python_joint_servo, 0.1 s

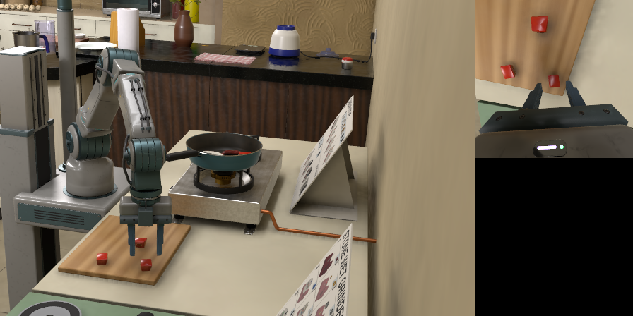R joints 45 40 -13 78 9 63 11, 419 -479 63, 0 0 -100, 94 34 0, 48. Torso joints 390. Base. Camera 862 -1668 719, -19 93 -32, 98 22 4
arm.servo_j([0.787, 0.694, -0.224, 1.355, 0.154, 1.108, 0.198])
arm.gripper.move(0.048)
torso.move(0.390)
base.move(0.000, 0.000, 0.000)

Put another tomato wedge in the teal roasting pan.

arm.servo_j([0.789, 0.710, -0.222, 1.369, 0.158, 1.079, 0.195])
arm.gripper.move(0.039)
